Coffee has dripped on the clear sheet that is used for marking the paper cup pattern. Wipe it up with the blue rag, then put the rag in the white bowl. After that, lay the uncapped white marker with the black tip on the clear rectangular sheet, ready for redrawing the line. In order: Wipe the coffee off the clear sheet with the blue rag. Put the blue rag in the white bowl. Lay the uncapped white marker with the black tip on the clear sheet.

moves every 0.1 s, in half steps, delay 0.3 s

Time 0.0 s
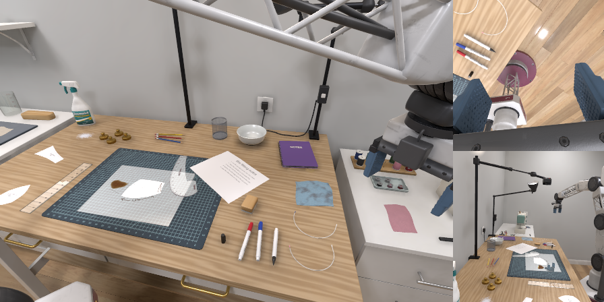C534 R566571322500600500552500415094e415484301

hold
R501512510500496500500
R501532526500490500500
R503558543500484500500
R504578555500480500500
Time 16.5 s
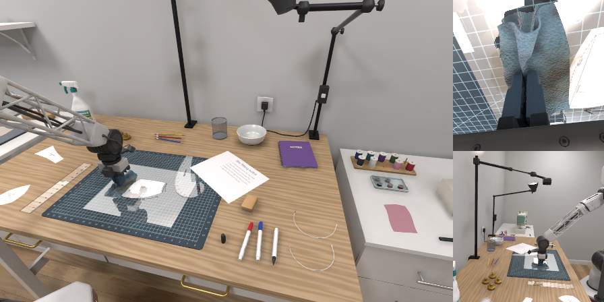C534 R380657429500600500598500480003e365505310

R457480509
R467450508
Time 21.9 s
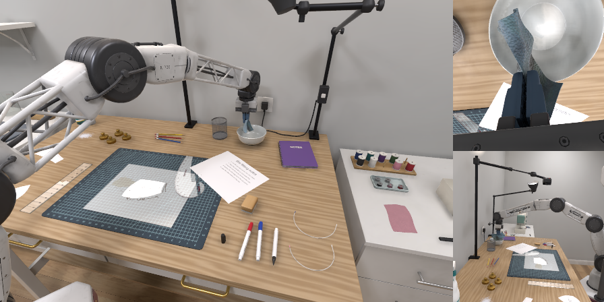C534 R516629506500600500598500480003e427534384

R500500500
hold
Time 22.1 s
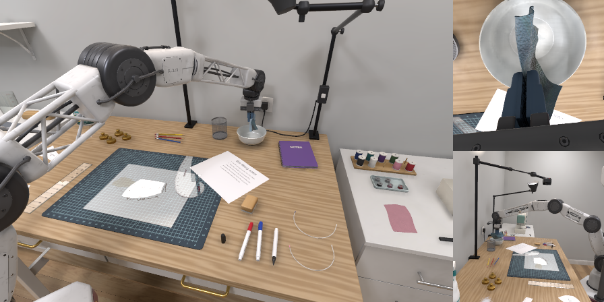C534 R521629509500600500598500479003e431538387

hold
R500500500
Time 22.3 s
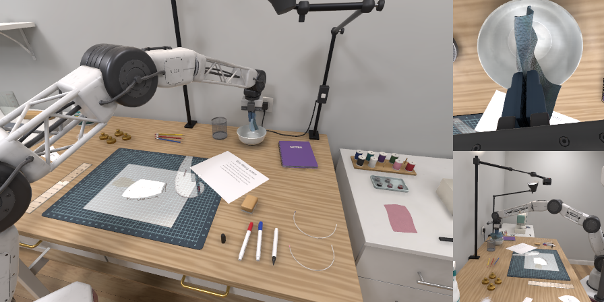C534 R521629509500600500598500479003e432539387

hold
hold
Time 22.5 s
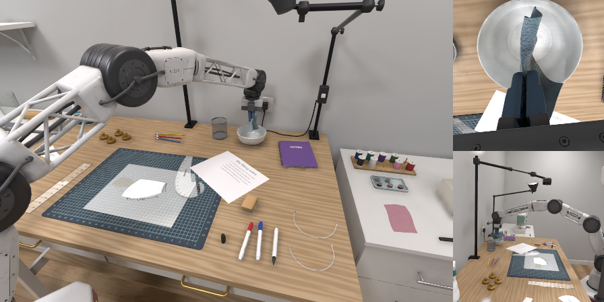C534 R521629509500600500598500479003e432538387

hold
hold
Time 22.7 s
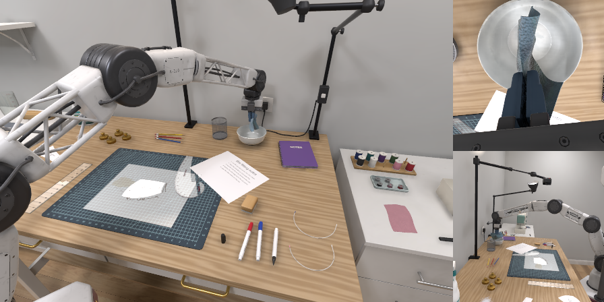C534 R521629509500600500598500480003e432538387

hold
hold
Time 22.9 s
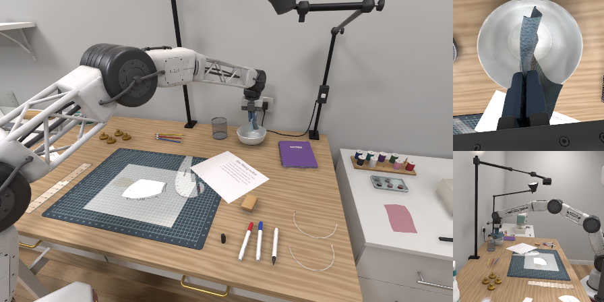C534 R521629509500600500598500480003e432538387

hold
hold
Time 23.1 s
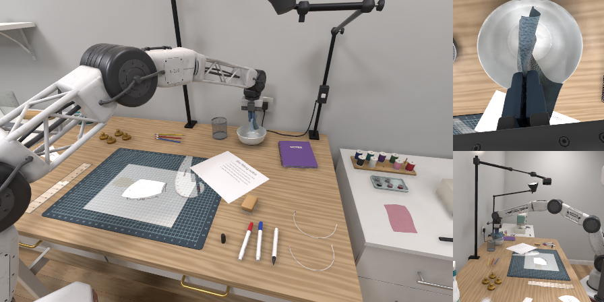C534 R521629509500600500598500480003e432538387

hold
hold
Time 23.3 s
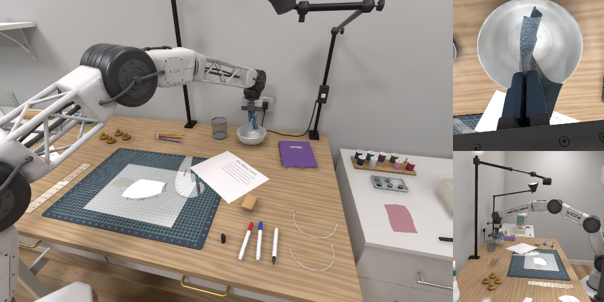C534 R521629509500600500598500480003e432538387

hold
hold
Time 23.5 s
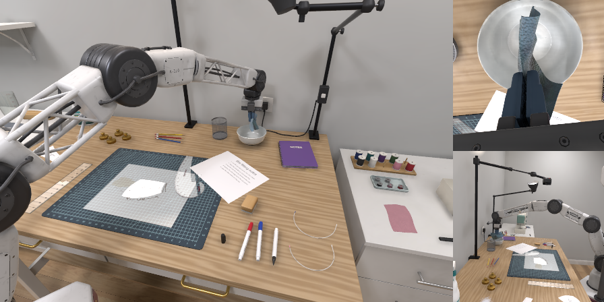C534 R521629509500600500598500480003e432538387

hold
hold
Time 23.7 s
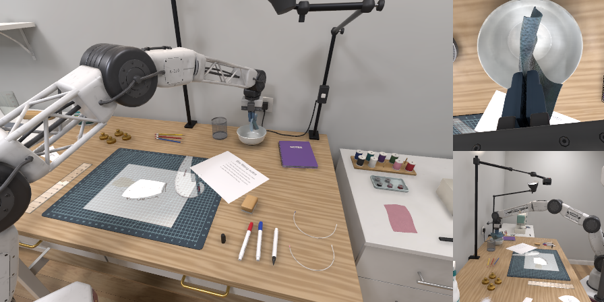C534 R521629509500600500598500480003e432538387

hold
hold
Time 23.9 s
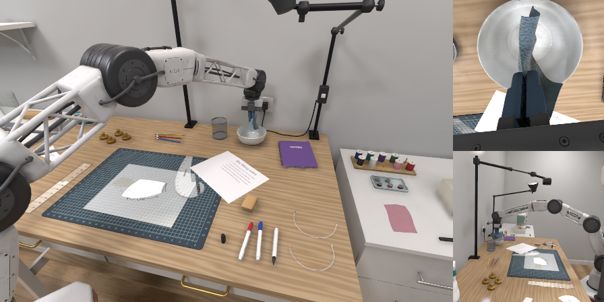C534 R521629509500600500598500480003e432538387

hold
hold
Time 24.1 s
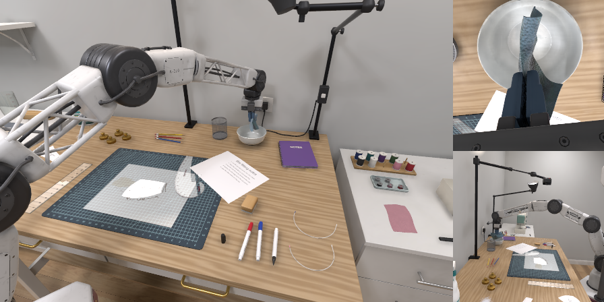C534 R521629509500600500598500480003e432538387

hold
hold
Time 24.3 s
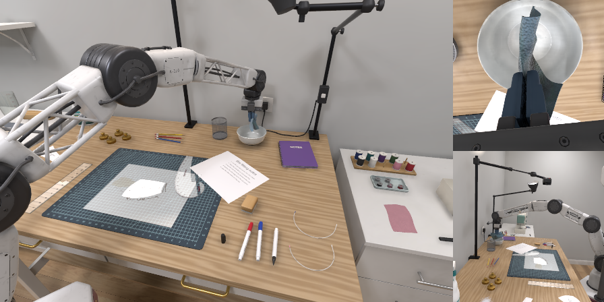C534 R521629509500600500598500480003e432538387

hold
hold
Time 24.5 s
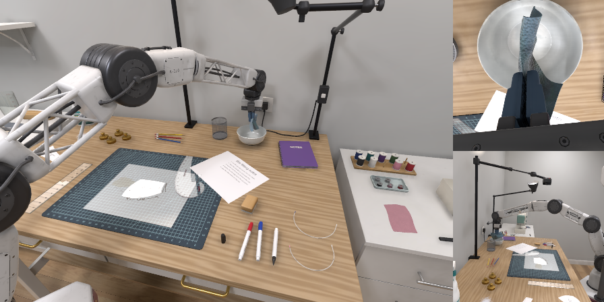C534 R521629509500600500598500480003e432538387

hold
hold
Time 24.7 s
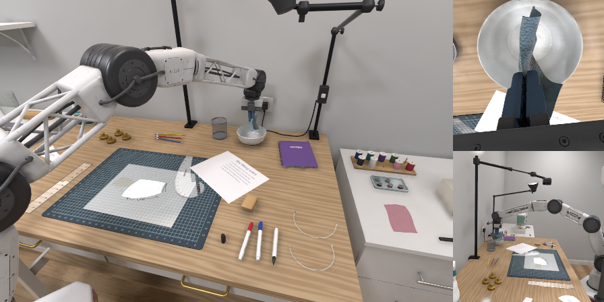C534 R521629509500600500598500480003e432538387

R501522499
R501544499
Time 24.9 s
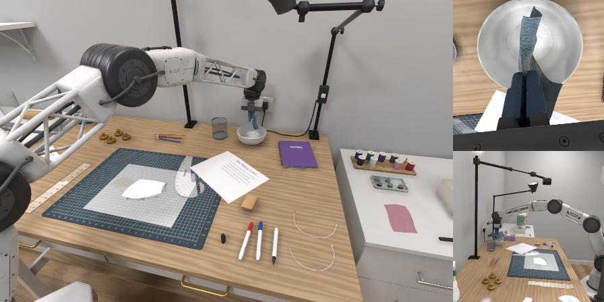C534 R521629509500600500598500480003e432538387

R500564497
R500564500
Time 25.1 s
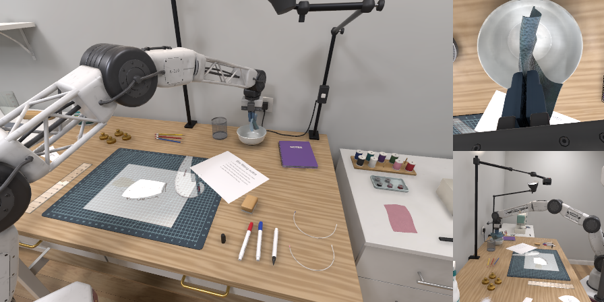C534 R521629509500600500598500480003e432538387

R500568500
R500566500
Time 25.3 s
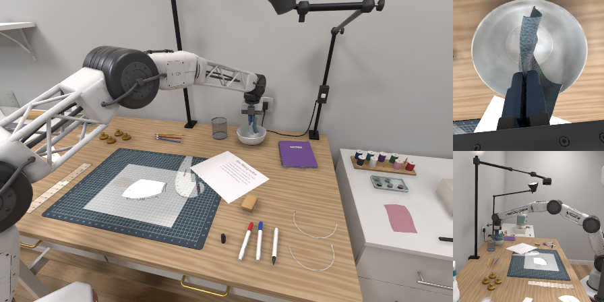C534 R521635509500600500598500479003e432540388

R500558500e507528507
R500546500500500500534
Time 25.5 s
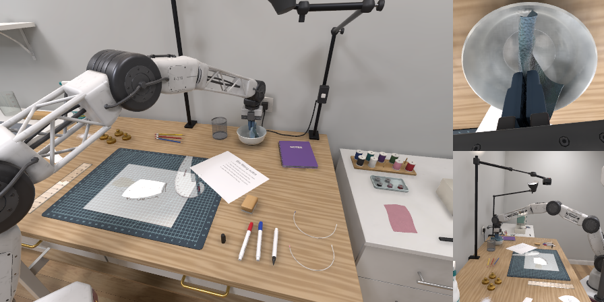C534 R521642509500600500598500479003e433542389

R500526500
hold
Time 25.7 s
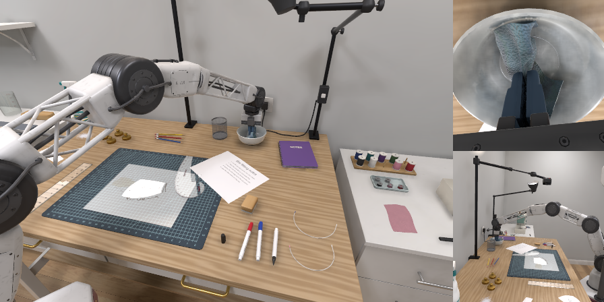C534 R521649509500600500598500479003e434544390

hold
hold
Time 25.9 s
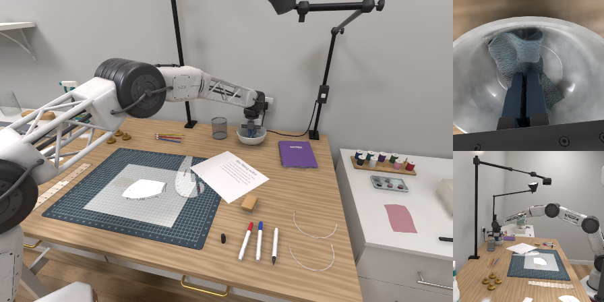C534 R521654509500600500598500479003e434547391

hold
hold
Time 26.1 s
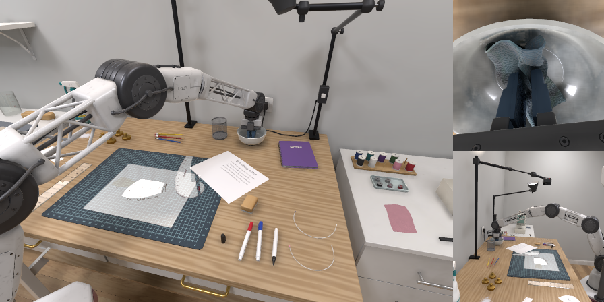C534 R521654509500600500598500479018e435548391

hold
R500476500
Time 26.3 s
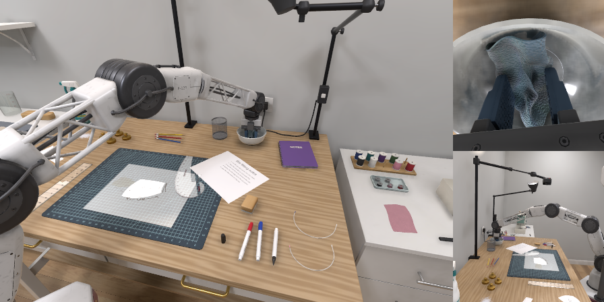C534 R521654509500600500598500479037e435548391

R500450500
R500422497
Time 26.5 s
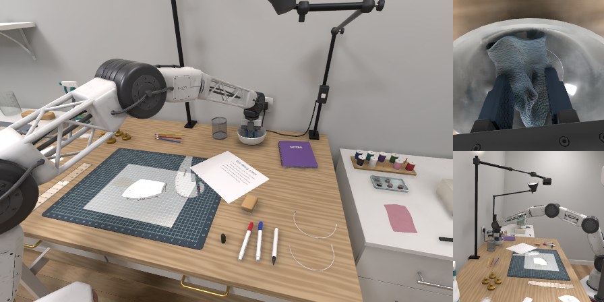C534 R521654509500600500598500479037e435548391

R501416489
R501424459
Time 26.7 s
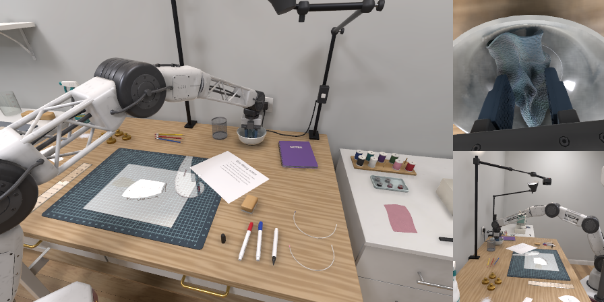C534 R521651509500600500598500479037e434547391

R500448425
R500474401500502500500
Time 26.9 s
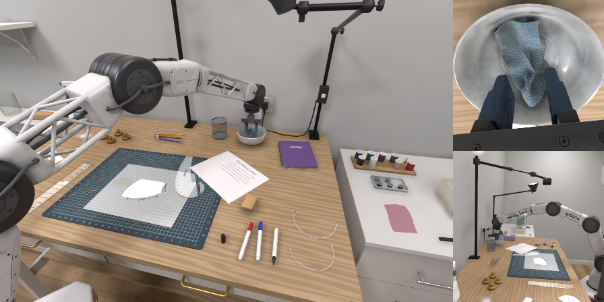C534 R521642508500600500598500479037e433544389

R499492394
R501500390
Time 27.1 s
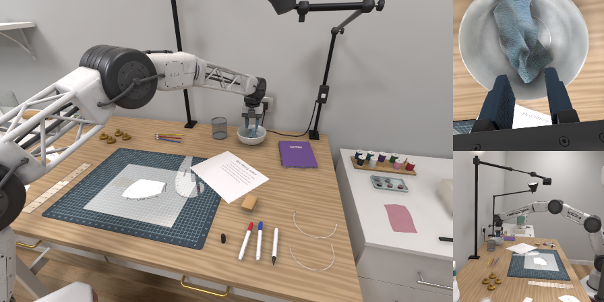C534 R521635503500600500598500479037e432539386

R502500388
R502500388e477466429
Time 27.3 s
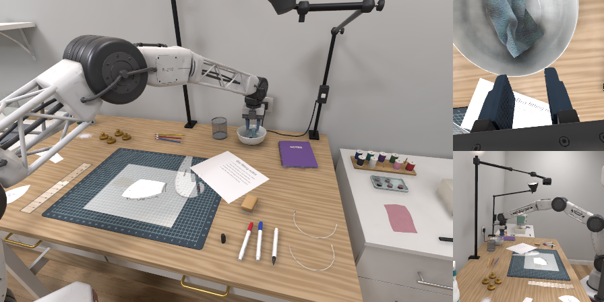C534 R521633492500600500598500479037e430533378

R499500388e476470431
R499500388
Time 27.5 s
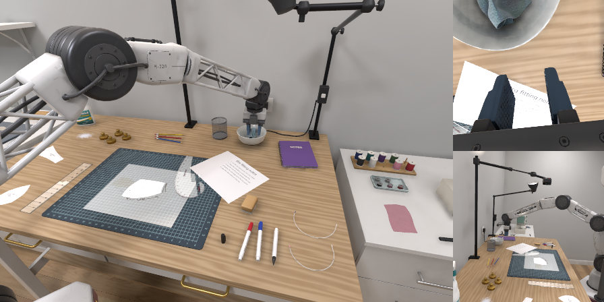C534 R522633480500600500598500479037e427528371

R501498390
R501500390
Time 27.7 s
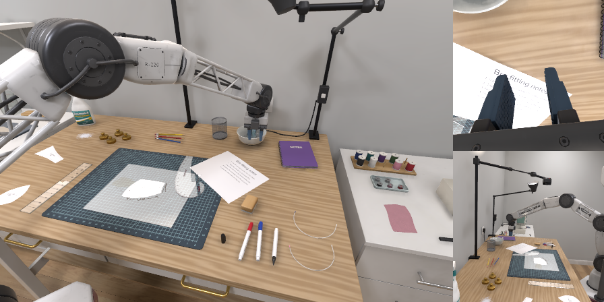C534 R522633468500600500598500479037e425524363

R501500390
R502500388500502500500
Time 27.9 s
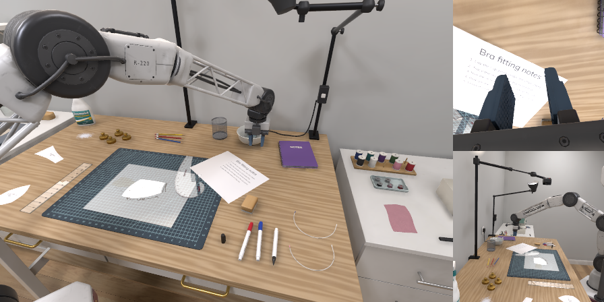C534 R522633457500600500598500479037e423521356

R501500390
R501498390
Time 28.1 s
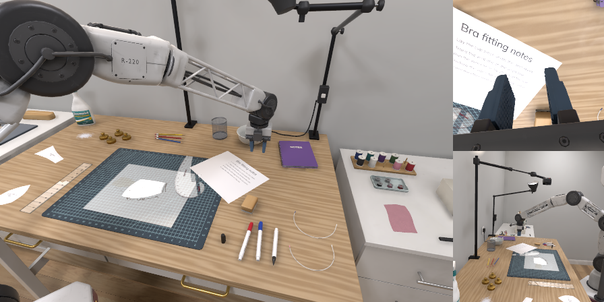C534 R522633445500600500598500479037e420517349

R501500390
R501500390
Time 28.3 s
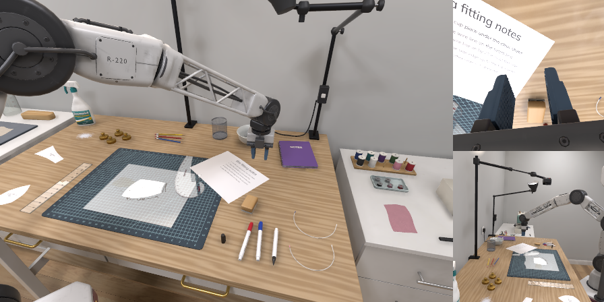C534 R523633433500600501598500478037e418514342

R499500388e471488446
R501500387
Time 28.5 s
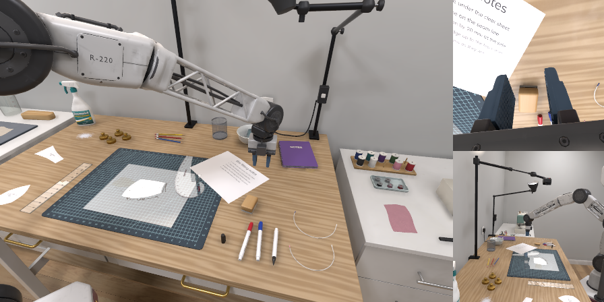C534 R523633421500600501598500478037e415512336

R501500390499502501500
R501500390
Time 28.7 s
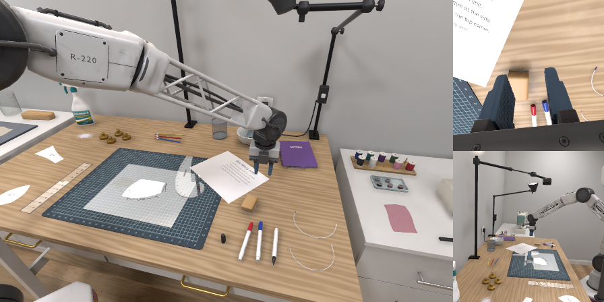C534 R523633409500600501597500478037e412509330

R501500390
R501502390
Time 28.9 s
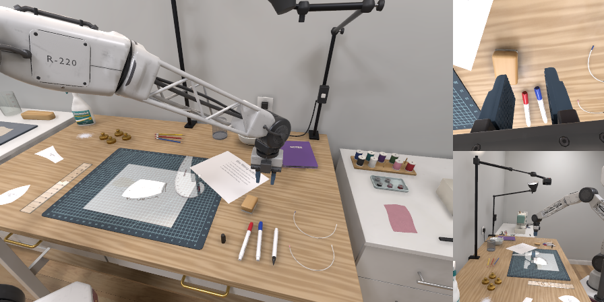C534 R524633398500600501597500478037e409508324

R501506390
R501512390
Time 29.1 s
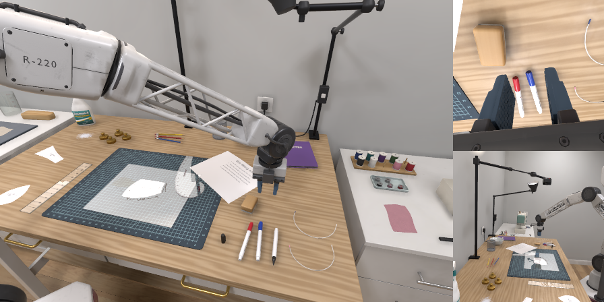C534 R524633386500600501597501477037e406507319

R501520392
R500528395e486506472
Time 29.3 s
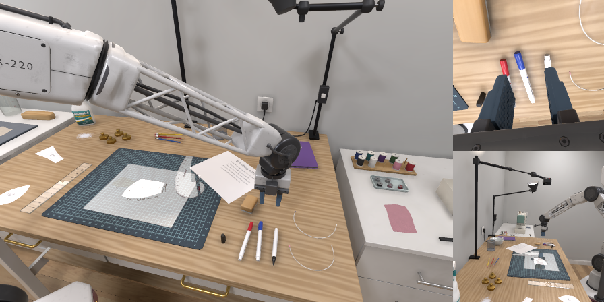C534 R524634374500600501597501477037e404505315

R501534402499502499500
R502532424
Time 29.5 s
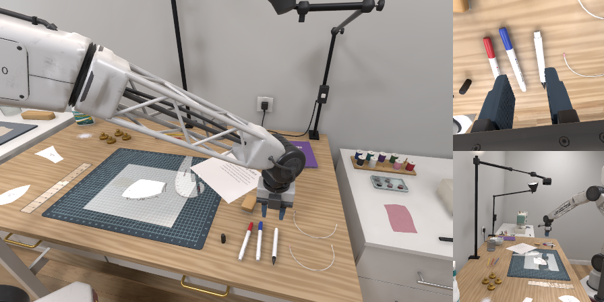C534 R524635362500600501597501477037e401504311

R502522448
R500512473
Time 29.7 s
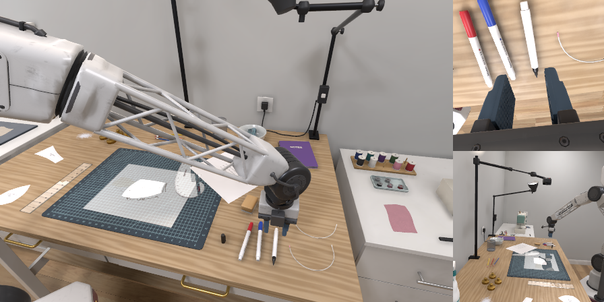C534 R525638351500600501597500477037e400505308

hold
hold
